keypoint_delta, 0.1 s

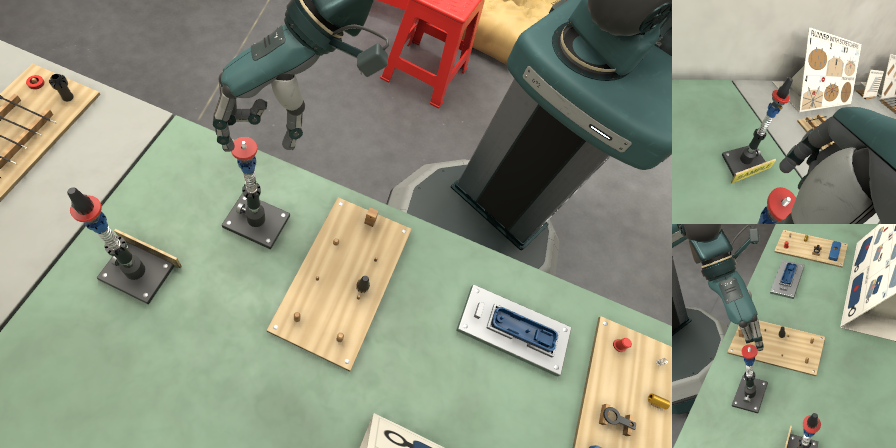R -61 478 359, -3 97 -26, -99 -6 -13, 37, tips 15 11 125, 15 83 126, 6 44 74. Camera 718, 6 89 46, 100 -7 0

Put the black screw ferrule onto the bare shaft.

R533520480477502505506499501t500510500i500489500m500500499
